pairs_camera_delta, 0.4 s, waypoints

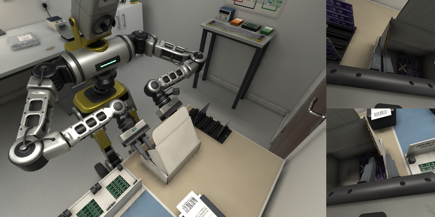R -52 169 676, 59 81 2, -70 52 -49, 25. L 87 74 766, 64 77 0, -62 52 -58, 2. Base. Camera 707, 3 -70 -72

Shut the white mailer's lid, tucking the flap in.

R: position x=-13 y=-38 z=-23 rotation rx=+3.1 ry=-14.2 rz=-1.9 grip=+8 | L: position x=+1 y=+0 z=+0 rotation rx=+0.0 ry=+0.1 rz=-0.4 grip=-2 | base forward=+0 left=+0 turn_left=+0.0
